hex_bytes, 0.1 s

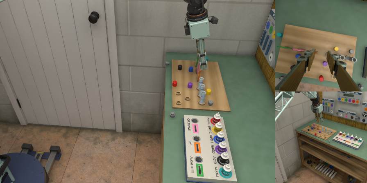R 317 676 1037, 25 97 -1, -6 1 -100, 44. Camera 821, 0 64 77, 100 0 0

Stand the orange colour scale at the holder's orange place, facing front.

7E178584C7F3803809C01
